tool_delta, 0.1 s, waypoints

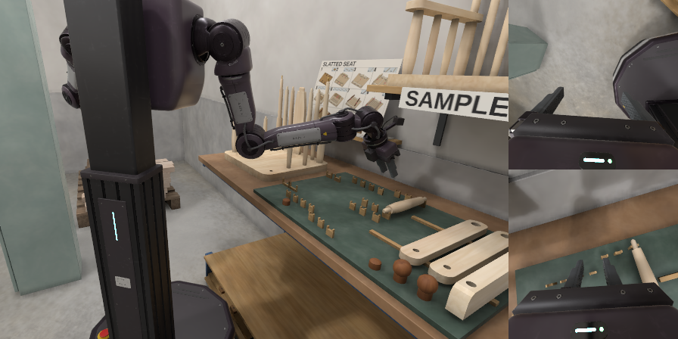R 454 294 890, 53 83 19, 31 2 -95, 36. L -529 588 1048, -22 97 4, 85 22 -49, 110. Base. Camera 1162, 1 32 95, 100 -3 0

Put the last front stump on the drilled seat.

R511526508501498496500 L500500500500500499500
